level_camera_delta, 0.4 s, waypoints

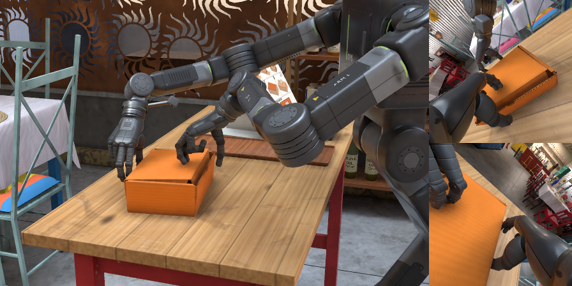R -210 513 1438, 1 100 0, -25 0 -97, 73, tips 15 3 124, 24 91 126, 7 91 125, -10 40 66, -21 39 59. L -30 471 1406, -4 100 1, 98 4 -18, 70, tips 15 -5 124, 24 -88 125, 6 -91 125, -10 -40 66, -21 -39 60. Base. Camera 574, 0 29 96, 100 0 0

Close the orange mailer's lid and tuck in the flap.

R498496500500500500502t500498500i500501500m500501500r500500500l500500500 L506506499499500496498t500500500i500499500m500506500r500500500l500500499 B500500500
